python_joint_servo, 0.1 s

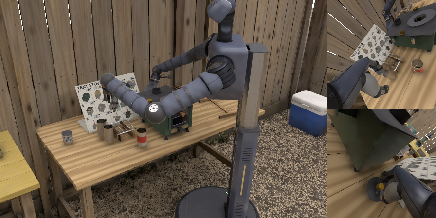R joints 32 59 -52 50 120 -65 -105, 454 -490 781, 0 0 -100, 34 94 0, 15, tips 16 33 123, 24 64 125, 6 63 124, -10 40 61, -21 40 55. L joints 61 23 -52 75 81 -76 -42, 597 56 1009, 1 0 -100, -16 99 0, 38, tips 16 -20 124, 24 -73 125, 6 -73 125, -10 -40 66, -21 -40 59. Torso joints 779. Base. Camera 214 1640 1836, 7 -88 -46, -100 -8 1
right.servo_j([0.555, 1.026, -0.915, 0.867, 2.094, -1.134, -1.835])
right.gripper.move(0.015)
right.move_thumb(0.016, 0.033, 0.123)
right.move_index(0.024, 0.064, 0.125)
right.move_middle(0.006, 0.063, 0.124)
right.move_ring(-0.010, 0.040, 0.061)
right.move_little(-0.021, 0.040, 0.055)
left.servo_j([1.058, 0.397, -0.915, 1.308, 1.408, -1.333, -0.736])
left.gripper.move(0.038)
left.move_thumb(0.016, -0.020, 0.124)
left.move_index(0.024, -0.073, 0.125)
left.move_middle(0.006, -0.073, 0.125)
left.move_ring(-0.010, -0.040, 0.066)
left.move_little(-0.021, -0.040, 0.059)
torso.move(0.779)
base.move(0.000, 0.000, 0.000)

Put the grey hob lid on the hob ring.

right.servo_j([0.576, 1.146, -0.921, 1.051, 2.101, -1.142, -1.719])
right.gripper.move(0.000)
right.move_thumb(0.018, 0.058, 0.112)
right.move_index(0.021, 0.050, 0.120)
right.move_middle(0.006, 0.049, 0.118)
right.move_ring(-0.010, 0.040, 0.059)
right.move_little(-0.021, 0.040, 0.053)
left.servo_j([1.056, 0.398, -0.915, 1.308, 1.408, -1.332, -0.738])
left.move_thumb(0.015, -0.020, 0.124)
left.move_index(0.024, -0.074, 0.125)
torso.move(0.780)
